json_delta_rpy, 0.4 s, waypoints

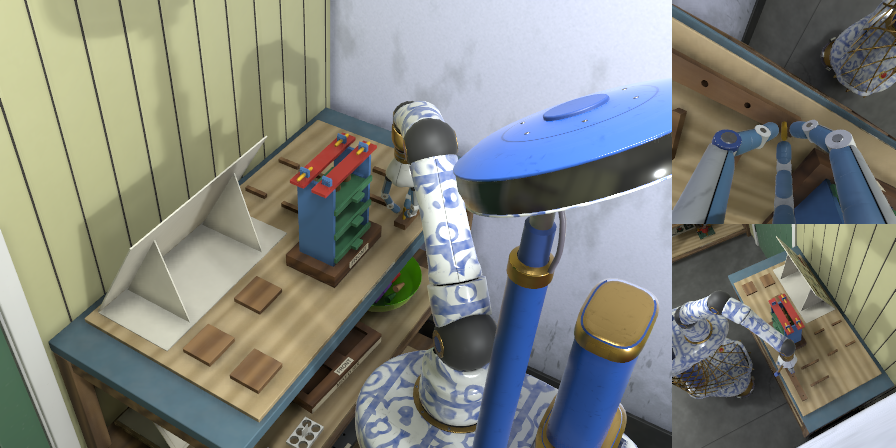R 403 -407 61, -1 -1 -100, 0 100 -1, 16, tips 0 -16 147, 15 8 147, -14 8 147. Base. Camera -246 883 1290, 41 -63 -67, -84 -55 0

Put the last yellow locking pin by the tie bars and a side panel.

{"arm": {"position": {"x": 0.0, "y": 0.0, "z": 0.1}, "grip": 0.00, "thumb": {"thumb_x": 0.0, "thumb_y": 8.7, "thumb_z": 0.0}, "index": {"index_x": -7.6, "index_y": -3.4, "index_z": 0.1}, "middle": {"middle_x": 7.7, "middle_y": -4.3, "middle_z": 0.1}}}
